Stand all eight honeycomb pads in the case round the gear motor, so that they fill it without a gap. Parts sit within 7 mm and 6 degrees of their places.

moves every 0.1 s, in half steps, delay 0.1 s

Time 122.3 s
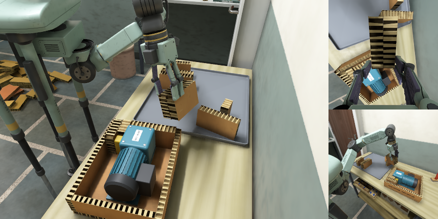C539 R502592385521596481577472442058e485571475

R483504416512472522500
R482502414513472519500
R482504412513470517500
R483506416511472512500
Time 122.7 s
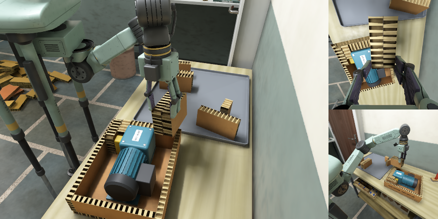C539 R498593364506600493592492461058e480569450

R486510427508476506500
R489512447505484503500
R494512469502490500500
R499506488
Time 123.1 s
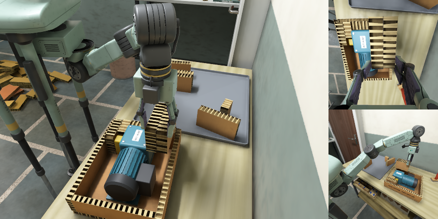C539 R494594349499600500597501477058e471571428

hold
hold
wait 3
R502500501
hold
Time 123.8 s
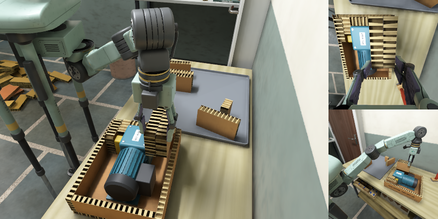C539 R494595348500600500598500479058e470572426

hold
hold
R498508499
R498516499
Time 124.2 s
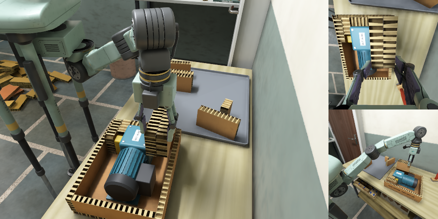C539 R495595348500600500598500479058e471572426

R500530500
R500540500
R499546502
R497546503
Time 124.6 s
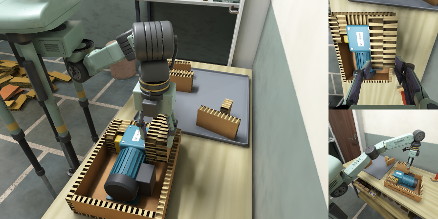C539 R494601348500600500598500479058e474574429

R499552502
R500558500e527530516
R502562500
R500560500
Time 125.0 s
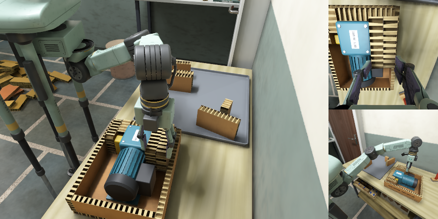C539 R494612348500600500598500479058e479578433

R500544500
R500528500
R500512500
hold
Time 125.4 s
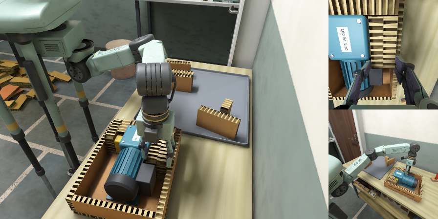C539 R494621348500600500598500478058e482582435

hold
R500500500500500500510
R500500500500500500505
hold
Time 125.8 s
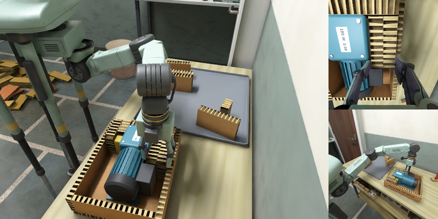C539 R494622348500600500598500479060e482582435

hold
R500498500
R500488500
R500474500
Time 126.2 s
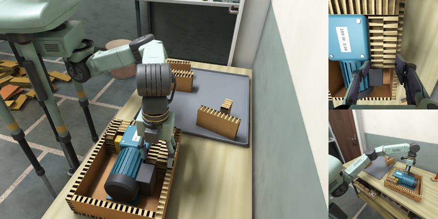C539 R494621348500600500598500479063e482582435

R500448500
R501428506500502500500
R507426537497512497500
R514442573496524491500
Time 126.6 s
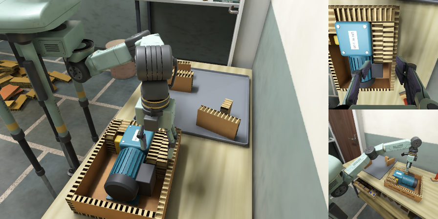C539 R494612348500600500598500478063e479578433

R522464604492530485500
R522482612490532484496
R523494616489534482500e528498648
R523496616491534482493e518508644
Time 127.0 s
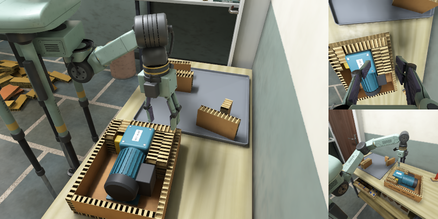C539 R498603369510599492590488458062e484573455

R524498618493532481500e509514640
R524500618497532480496e499520634
R524502618501532481500e492526624
R524502618504532483496e486530615
